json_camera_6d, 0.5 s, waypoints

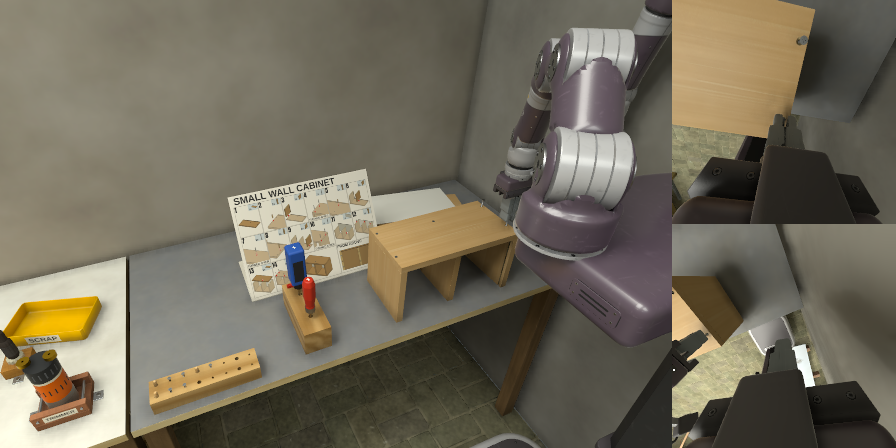R 657 -126 1103, 1 83 56, 99 -11 13, 0. L 464 -25 1134, 1 82 57, 93 -22 30, 6. Base. Camera 1659, -2 -82 -57
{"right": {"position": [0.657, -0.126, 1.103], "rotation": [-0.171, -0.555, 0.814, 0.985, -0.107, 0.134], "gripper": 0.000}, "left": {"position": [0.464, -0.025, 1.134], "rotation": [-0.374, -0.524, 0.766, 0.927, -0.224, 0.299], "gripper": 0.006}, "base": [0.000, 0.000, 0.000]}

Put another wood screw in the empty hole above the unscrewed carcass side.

{"right": {"position": [0.656, -0.127, 1.103], "rotation": [-0.171, -0.556, 0.814, 0.985, -0.106, 0.134], "gripper": 0.000}, "left": {"position": [0.464, -0.020, 1.137], "rotation": [-0.373, -0.525, 0.765, 0.928, -0.224, 0.299], "gripper": 0.000}, "base": [0.000, 0.000, 0.000]}
